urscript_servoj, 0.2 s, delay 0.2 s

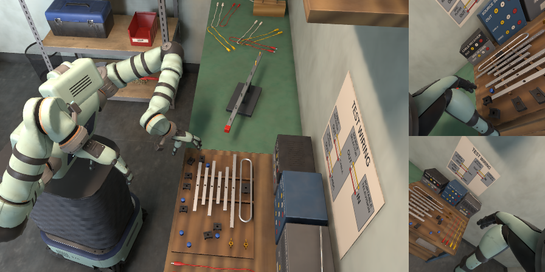R joints 142 80 -56 89 159 -152 107, 483 -265 455, 0 0 -100, 100 0 0, 81, tips 13 -10 103, 18 89 104, 3 90 105. L joints 129 55 -94 122 112 -114 162, 529 103 112, 4 1 -100, -86 -51 -4, 81, tips 13 10 103, 18 -89 104, 3 -90 105. Torso joints 93. Base. Camera 842 -646 1134, -20 62 -76, 95 30 -1
servoj([2.4775, 1.3932, -0.9708, 1.5575, 2.7720, -2.6513, 1.8678]) # right
rq_move(0) # right
set_thumb([0.013, -0.010, 0.103]) # right
set_index([0.018, 0.089, 0.104]) # right
set_middle([0.003, 0.090, 0.105]) # right
servoj([2.2534, 0.9567, -1.6443, 2.1209, 1.9478, -1.9969, 2.8343]) # left
rq_move(0) # left
set_thumb([0.013, 0.010, 0.103]) # left
set_index([0.018, -0.089, 0.104]) # left
set_middle([0.003, -0.090, 0.105]) # left
set_torso([0.093])
set_base([0.000, 0.000, 0.0000])

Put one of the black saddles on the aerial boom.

servoj([2.4759, 1.3932, -0.9705, 1.5582, 2.7710, -2.6509, 1.8675]) # right
servoj([2.2983, 1.0024, -1.7252, 2.1293, 2.0133, -1.9694, 2.8923]) # left
set_middle([0.003, -0.089, 0.105]) # left
